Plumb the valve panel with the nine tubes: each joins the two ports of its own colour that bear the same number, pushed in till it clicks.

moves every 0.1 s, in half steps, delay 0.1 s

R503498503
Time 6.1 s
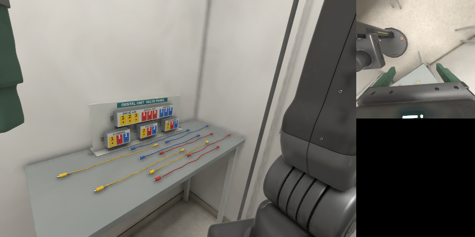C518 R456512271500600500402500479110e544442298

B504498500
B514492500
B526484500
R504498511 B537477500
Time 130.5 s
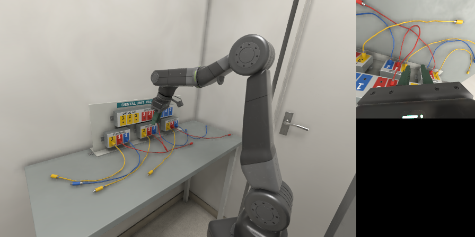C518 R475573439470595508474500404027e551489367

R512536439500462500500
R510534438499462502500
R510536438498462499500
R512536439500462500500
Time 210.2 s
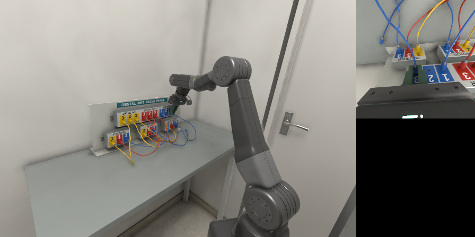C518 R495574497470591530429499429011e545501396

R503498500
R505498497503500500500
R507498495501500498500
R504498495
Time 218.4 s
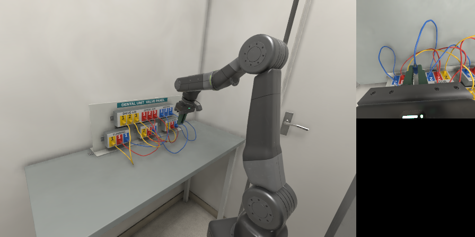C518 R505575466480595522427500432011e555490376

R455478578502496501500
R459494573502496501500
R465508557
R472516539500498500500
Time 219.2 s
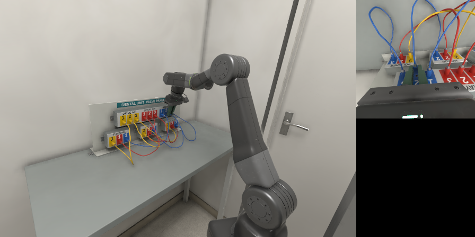C518 R491574488479595522429500429011e543500393

hold
R496498502
R492498506
R489498509
R489498509
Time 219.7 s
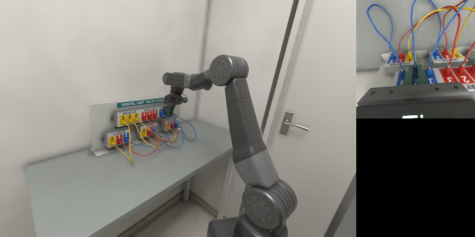C518 R490574489479595522429500430011e542502394

R487496512503500503500
R483496517505500507500
R477496525506500508500
R470496530509500508500
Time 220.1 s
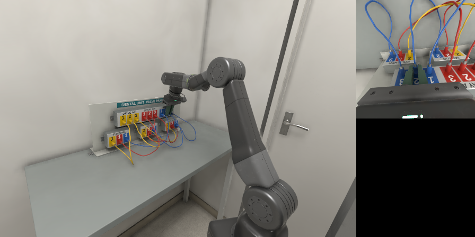C518 R489574490478595521429499429011e540503396

R472496526
R478496523
R488496514508500506500
R496496505505500504500
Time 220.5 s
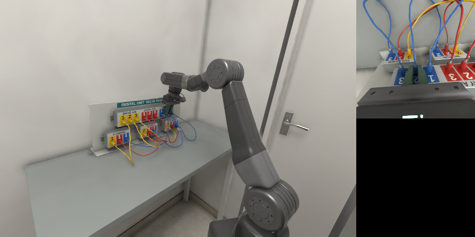C518 R488574491479595521429500430011e540504397

R501496498503500503500
R504496495502500501500
R504496495
R504496495
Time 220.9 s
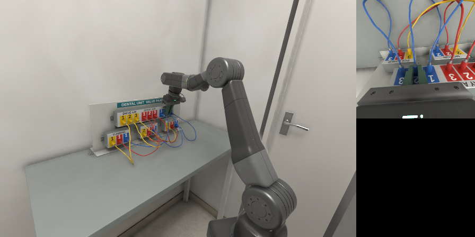C518 R488574491478595522429500430011e541503396

hold
hold
R504496495500500500513
hold
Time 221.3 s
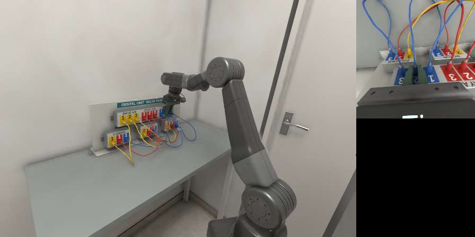C518 R488574491478595522429500430011e541502395

R505496494
hold
hold
hold
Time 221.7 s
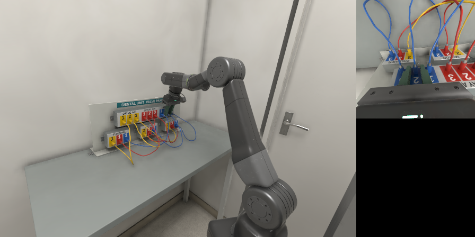C518 R489574490478595522429500430024e541502395

R503496500
R505488497
R509472492
R514456486
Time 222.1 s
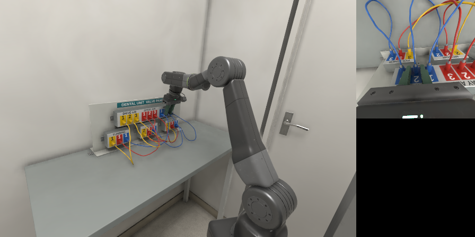C518 R489571490478595522429500430024e542501394

R521442478
R525432474
R527430462500500500503
R528438448
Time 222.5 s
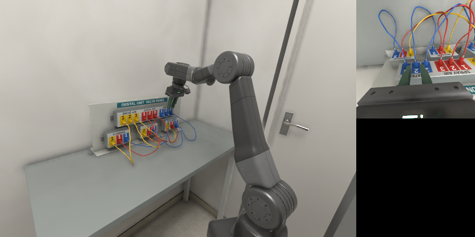C518 R494558484478595522429500430024e547497387

R527448431500500500509
R523460417
R522468412500500500505
R522472412
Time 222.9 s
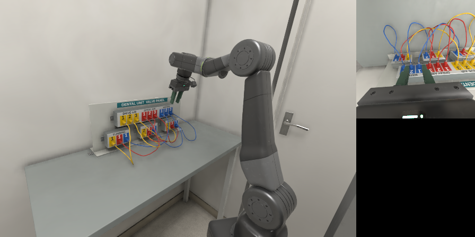C518 R499549467478595523429500430038e556489372

R519476425
R514482446
R506490471
R502496488
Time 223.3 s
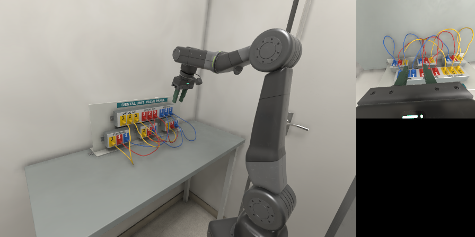C518 R502545455478595523429500430038e562486363

hold
hold
hold
hold
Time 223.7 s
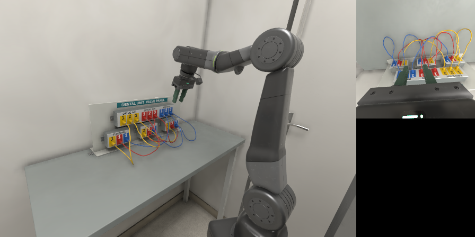C518 R502545455478595522429500430038e562486362

hold
hold
hold
hold
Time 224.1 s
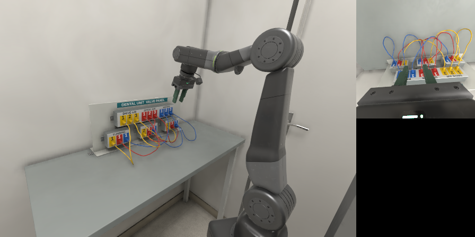C518 R502545455478595522429500430038e562486363

done
